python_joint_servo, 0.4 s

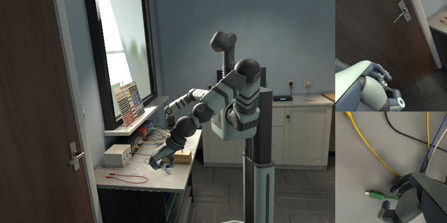R joints 86 87 64 80 67 1 -84, 246 -570 18, -67 6 -74, 71 -22 -67, 12, tips 14 22 90, 15 57 91, 5 36 62, -9 34 55. L joints 169 34 -23 107 -7 -26 -39, 477 381 306, -3 -17 -99, -99 16 0, 13, tips 14 -21 91, 14 -58 92, 6 -37 62, -8 -34 56. Torso joints 733. Base. Camera 552 1208 739, -13 -96 -25, -98 16 -8
right.servo_j([1.509, 1.521, 1.124, 1.390, 1.167, 0.016, -1.470])
right.gripper.move(0.012)
right.move_thumb(0.014, 0.022, 0.090)
right.move_index(0.015, 0.057, 0.091)
right.move_middle(0.005, 0.036, 0.062)
right.move_ring(-0.009, 0.034, 0.055)
left.servo_j([2.949, 0.592, -0.394, 1.872, -0.122, -0.448, -0.676])
left.gripper.move(0.013)
left.move_thumb(0.014, -0.021, 0.091)
left.move_index(0.014, -0.058, 0.092)
left.move_middle(0.006, -0.037, 0.062)
left.move_ring(-0.008, -0.034, 0.056)
torso.move(0.733)
base.move(0.000, 0.000, 0.000)

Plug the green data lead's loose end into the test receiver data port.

right.servo_j([1.527, 1.525, 1.136, 1.391, 1.186, 0.016, -1.474])
right.move_thumb(0.014, 0.021, 0.091)
right.move_middle(0.006, 0.037, 0.063)
right.move_ring(-0.009, 0.033, 0.056)
left.gripper.move(0.014)
left.move_middle(0.006, -0.036, 0.062)
left.move_ring(-0.009, -0.034, 0.056)
